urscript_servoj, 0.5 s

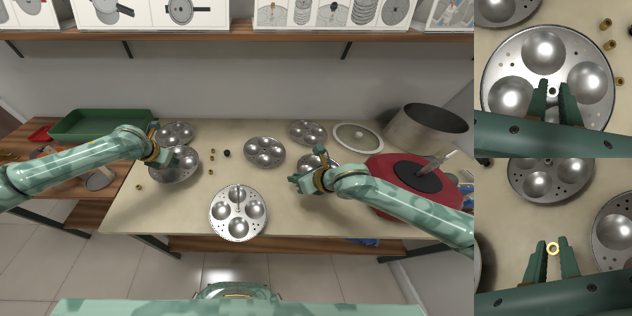R joints 39 58 -54 126 54 -68 -127, 474 -197 66, 55 31 -77, 50 -87 1, 17. L joints 65 57 -71 109 74 -72 -127, 542 250 72, 44 -17 -88, -36 -93 0, 16. Torso joints 290. Base. Camera 163 1 541, 64 1 -77, 1 -100 0
servoj([0.6732, 1.0054, -0.9363, 2.2022, 0.9376, -1.1835, -2.2246]) # right
rq_move(216) # right
servoj([1.1330, 0.9875, -1.2458, 1.8980, 1.2933, -1.2605, -2.2120]) # left
rq_move(217) # left
set_torso([0.290])
set_base([0.000, 0.000, 0.0000])

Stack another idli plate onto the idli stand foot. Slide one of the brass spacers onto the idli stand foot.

servoj([0.8617, 0.9501, -0.9761, 2.3605, 1.2023, -1.3718, -2.2776]) # right
rq_move(254) # right
servoj([1.1326, 0.9881, -1.2454, 1.8990, 1.2930, -1.2600, -2.2117]) # left
rq_move(254) # left
